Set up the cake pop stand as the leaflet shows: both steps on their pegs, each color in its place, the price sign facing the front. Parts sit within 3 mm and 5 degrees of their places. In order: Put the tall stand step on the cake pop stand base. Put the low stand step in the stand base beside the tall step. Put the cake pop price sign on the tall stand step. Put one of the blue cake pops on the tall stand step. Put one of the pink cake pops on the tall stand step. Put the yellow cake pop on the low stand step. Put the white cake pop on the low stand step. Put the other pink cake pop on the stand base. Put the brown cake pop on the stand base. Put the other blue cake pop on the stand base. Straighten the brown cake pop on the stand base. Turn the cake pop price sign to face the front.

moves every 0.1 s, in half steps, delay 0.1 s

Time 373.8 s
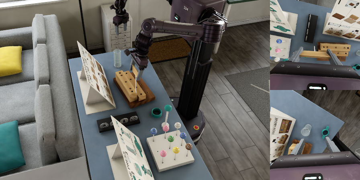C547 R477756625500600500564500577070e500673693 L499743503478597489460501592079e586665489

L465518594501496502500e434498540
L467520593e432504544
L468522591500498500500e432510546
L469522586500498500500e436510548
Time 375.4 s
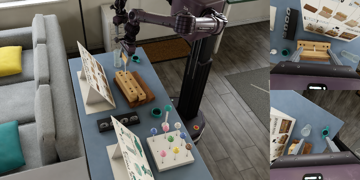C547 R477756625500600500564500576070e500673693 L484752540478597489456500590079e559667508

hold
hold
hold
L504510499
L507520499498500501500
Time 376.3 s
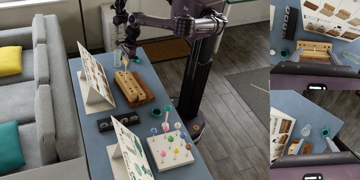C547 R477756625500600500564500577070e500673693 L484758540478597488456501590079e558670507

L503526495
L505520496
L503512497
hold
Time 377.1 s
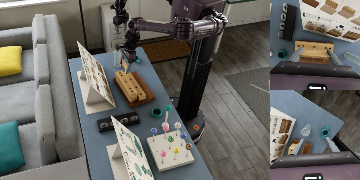C547 R477756625500600500564500577070e500673693 L484764539477597490456499590079e558674506

hold
hold
hold
hold
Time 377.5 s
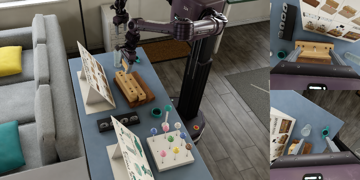C547 R477756625500600500564500577070e500673693 L484764539477597490456499590100e558674506

hold
hold
hold
L506486500e500488506
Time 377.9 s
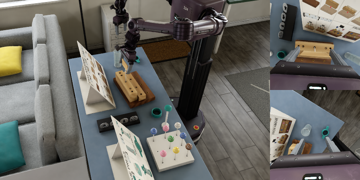C547 R477756625500600500564500577070e500673693 L484764539477597489456500590100e558674506

L510470502
L515448505
R504498499 L521430503500502500460
L525430480501508502460
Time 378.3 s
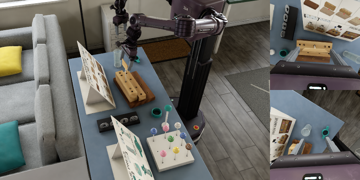C547 R477756625500600500564500577070e500673693 L486756540477597490457499590100e560670506

L530444455501514502460
L536468426500518503460e564486452
L542486408501518504464e576498444
L543496404501518504500e580510446
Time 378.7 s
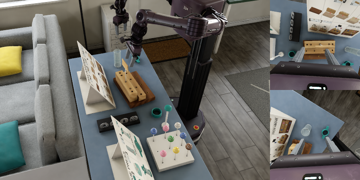C547 R477756625500600500564500577070e499673693 L493746528474596492467498594061e571665498

L545498405501518504500e577516454
L544500408501518504500e579516460
L543498406501518504500
L543498406501518504500
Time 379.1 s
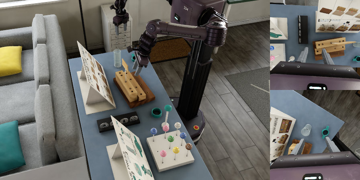C547 R477756625500600500564500577070e500673693 L502746507470595498481496598046e590668487

L545500405500518506500
L543500404500518506500
L543502406498518504500e553516491
L542512408498518504500e543514494
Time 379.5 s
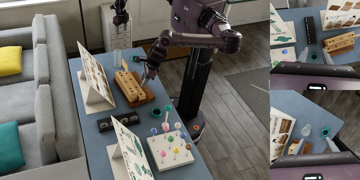C547 R477756625500600500564500577070e500673693 L511746486466594503495495600046e607673481

L540524412500518506500e537522494
L538538416498518507500e530526495
L536550420498518507500
L535560427498518507500
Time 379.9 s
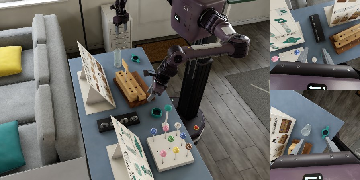C547 R477756625500600500564500577070e500673693 L519753466463592507509496599046e617678480

L533566431498518507500
L531570435498518507500
L530572437497516508500e488538495
L527568442497516508500e482536495
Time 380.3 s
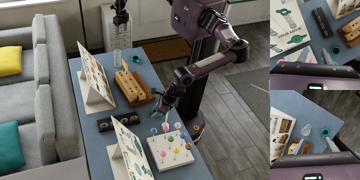C547 R477755624500600500564500577070e500673693 L526768451459591512523497597046e619684479

L525560449498514507500
L518542466498510504500
L513526481498506501500
L505508493498502501500
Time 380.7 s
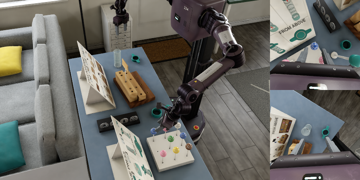C547 R477755624500600500564500577070e499673693 L530780440457589516533499595046e615690478

L503500500
hold
hold
hold
hold
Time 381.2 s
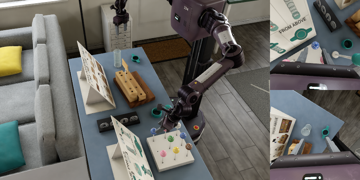C547 R477755624500600500564500577070e500673693 L531781440457589515533500594046e615691478

L500496503
L500496506
hold
hold
hold
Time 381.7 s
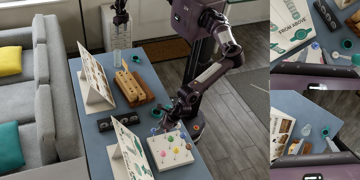C547 R477755624500600500564500577070e499673693 L530781440457589515533500594046e615691478

L498506504
L494514505
L488528508498500501500
L484538512
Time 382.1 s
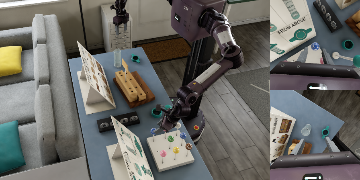C547 R477755624500600500564500577070e499673693 L529783440457589515533500594046e614691478

L481542511
L481540509
L485530508500500503500
L492518507
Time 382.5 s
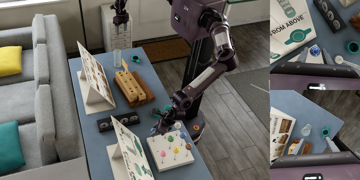C547 R477756624500600500564500577070e499673693 L525793442456589515533500594046e609695478

L498506504
hold
hold
L503498503500500500497
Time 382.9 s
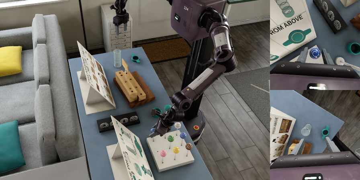C547 R477755624500600500564500577070e500673693 L524794442455588515533501594046e607697478

L501498502500500500496
hold
hold
hold
L503498503500500500497
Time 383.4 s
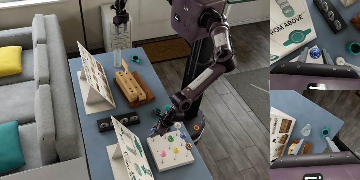C547 R477756624500600500564500577070e500673693 L524795442455588515533501594042e607697478

hold
L503498503500500500497
hold
L500496503500500500497
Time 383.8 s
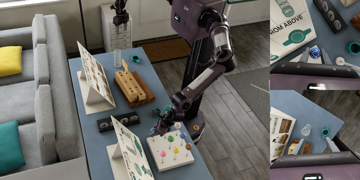C547 R477755624500600500564500577070e500673693 L524795442455588515533500594036e607697478

hold
hold
L503498503
L503498503500500500497
L501498502500500500496
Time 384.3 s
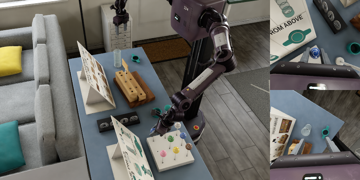C547 R477756624500600500564500577070e500673693 L524794442455588515533500594033e607697478

hold
hold
L504490502500500503500
L508478501502500506500
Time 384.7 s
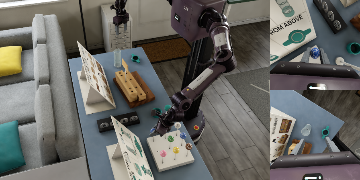C547 R477755624500600500564500577070e500673693 L524794442456588515533500594030e607697478

L506458500502500506500
L499440508500502503500
L491434535500510500500
L480434560500518497500
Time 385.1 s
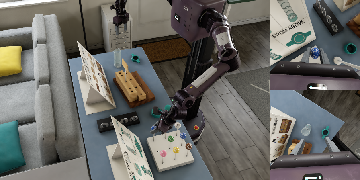C547 R477755624500600500564500577070e500673693 L525786442453587516533500594030e612694478

L472436578499522496500e492466499
L470440587497524497500e487466503
L468446591499526498500
L470454596500526497500
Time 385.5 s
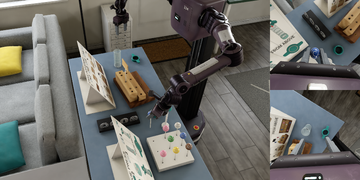C547 R477756624500600500564500577070e499672693 L519773458457588522548501588030e613687478

L465462600500526497500
L464474601502526499500
L463486604500526500500e453488507
L465496605500526500500e453488507
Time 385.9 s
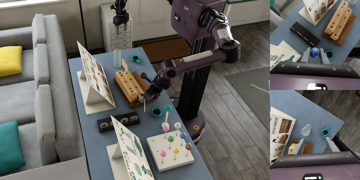C547 R477755624500600500564500577070e499673693 L511765479464588530564500577030e608684479

L463498604501526502500e443494510
L463498604503524500500e443494510
L465498603503524500500
L465500603503526503500
